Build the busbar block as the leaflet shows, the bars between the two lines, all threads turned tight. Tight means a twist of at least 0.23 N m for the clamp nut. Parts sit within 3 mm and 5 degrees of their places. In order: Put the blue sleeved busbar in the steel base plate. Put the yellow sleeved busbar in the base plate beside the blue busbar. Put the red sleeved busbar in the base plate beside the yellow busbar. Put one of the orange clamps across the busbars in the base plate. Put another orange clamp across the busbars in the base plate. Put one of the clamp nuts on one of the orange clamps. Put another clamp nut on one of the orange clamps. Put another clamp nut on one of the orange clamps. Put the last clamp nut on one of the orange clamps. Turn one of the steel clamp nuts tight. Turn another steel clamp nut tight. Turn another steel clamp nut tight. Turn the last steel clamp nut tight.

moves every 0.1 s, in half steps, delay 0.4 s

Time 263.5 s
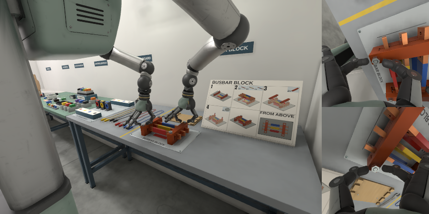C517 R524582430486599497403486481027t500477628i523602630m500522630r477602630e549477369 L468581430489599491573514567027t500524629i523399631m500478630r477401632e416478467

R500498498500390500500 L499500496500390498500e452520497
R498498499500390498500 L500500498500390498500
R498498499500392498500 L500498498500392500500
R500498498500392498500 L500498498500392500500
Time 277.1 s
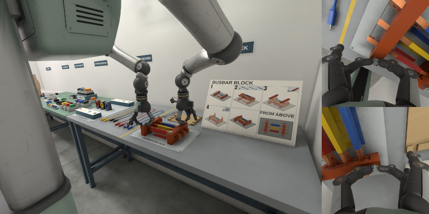C517 R524582431503600503572496569011t500485629i523579645m500513631r477580645e545492362 L468582431496600500599504484011t500516629i523421645m500487631r477413641e420472468

hold
hold
R500500498502510500500 L498500499500512500500
R500500498502522500500 L498500499502522500500
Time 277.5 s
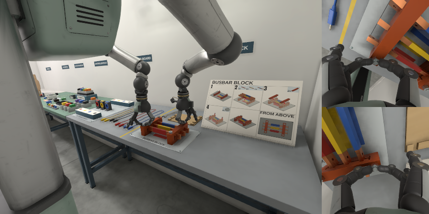C517 R524582431503600503571496570010t500485629i523579645m500513631r477580645e545492362 L468582431495600500599504484011t500516629i523421645m500487631r477413641e420472468

R500500498500524500500 L498500499502524500500
R500500498500522500500 L498500499500522500500
R500500498500514500500 L498500499500514500500
R500500498500508500500
R500498498500500500500 L500498498500500500500
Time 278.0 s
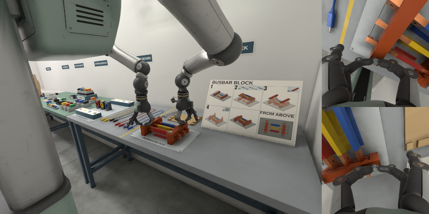C517 R524582431503600503578496562011t500485629i523579645m500513631r477580645e545493362 L468582431496600502596504473011t500516629i523421645m500487631r477413641e421471468

hold
hold
hold
hold
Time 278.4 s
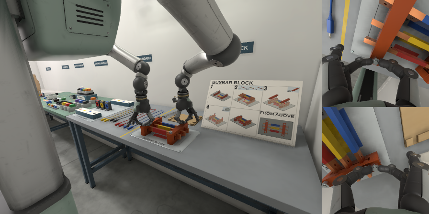C517 R524582431503600502581496559011t500485629i523579645m500513631r477580645e544493362 L468582431496600502595504469011t500516629i523421645m500487631r477413641e421471468

L500498498500504500500
L498500499500512500500
L498500500500522500500
L498500500502524500500
L498500500502522500500
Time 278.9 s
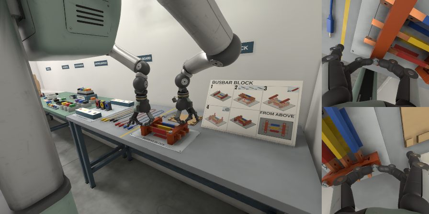C517 R524582431503600502581496559011t500485629i523579645m500513631r477580645e544493362 L468582431496600501594504467011t500516629i523421645m500487631r477413641e421471468

L498500500500516500500
R500498498500500500500 L500498498500494500500
hold
hold
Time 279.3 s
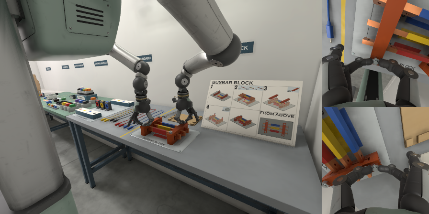C517 R524582431503600503581496559011t500485629i523579645m500513631r477580645e544493362 L468582431497600502589504454011t500516629i523421645m500487631r477413641e422470468

hold
hold
Rt500516489i500499500m500475483r500499500 Lt500485490i500501500m500525482
Rt500503498i500499500m500494498r500499500 Lt500497499i500501500m500506498
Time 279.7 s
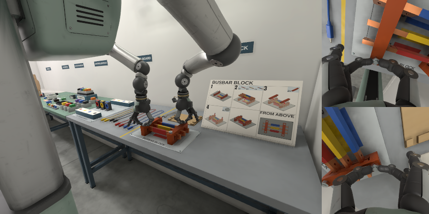C517 R524582431503600502581496559012t500484629i523578645m500513632r477579645e544493362 L468581431497600502591504458012t500516629i523422645m500487632r477413641e422470468

Rt500499500i500501500m500500501r500501500 Lt500501500i500499500m500500501
Ri500501500m500501500r500501500 Li500499500m500499500
Rt500499500 Lt500501500
Rt500499499m500501499 Lt500501500m500499499
Rt500496499m500504499 Lt500505499m500496499
Rt500492499i500510494m500508499r500510494 Lt500508499i500490494m500492499r500493495
Rt500490500i500514492m500510499r500513492 Lt500510500i500486492m500489499r500489492
R498498499t500490501i500516490m500511500r500513492 Lt500510501i500484490m500489499r500488491
Rt500490501i500513492m500510500r500513491 Lt500510501i500487491m500490500
Rt500489504i500510492m500511503r500511492 Lt500511504i500490492m500490503r500494495
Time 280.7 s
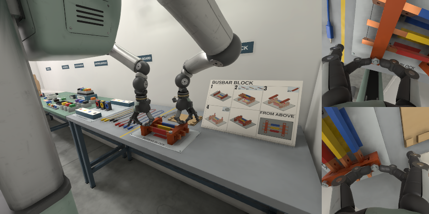C517 R524582430503600502581496559023t500479629i523583643m500519631r477584643e544493362 L468582431497600502590504458023t500522628i523417643m500481631r477410640e422470468

Rt500488508i500508494m500511508r500508493 Lt500512509i500492494m500489509r500496496
Rt500486513m500512512 Lt500511512m500488512
Rt500485514i500504496m500510512r500503497 Lt500509511m500490511r500498498
Ri500502498m500506507r500502498 Lt500505507m500495507
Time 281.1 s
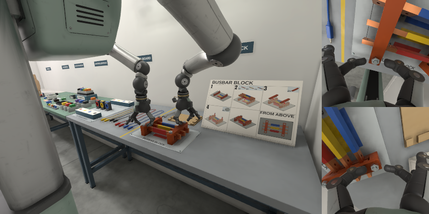C517 R524582431503600502581496559042t500469629i523598633m500529631r477598633e544493362 L468582431497600502590504458043t500531630i523403633m500470631r477401632e422470468

Rt500487508i500502498m500502503 L498500500
Rt500488505i500503497
Rt500488503
Rt500488502r500502498
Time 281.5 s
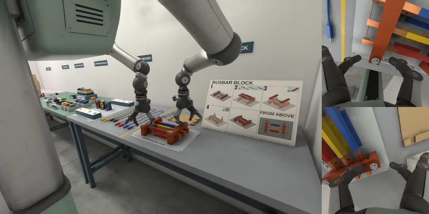C517 R525580431503600503581496559059t500467638i523601631m500543645r477599633e545492362 L468581430497600502590504458068t500543642i523397629m500457644r477398629e422470468

Rt500486501r500505496 Lt500501500
Rt500484502 L500498500
Rt500481503
Rt500479504
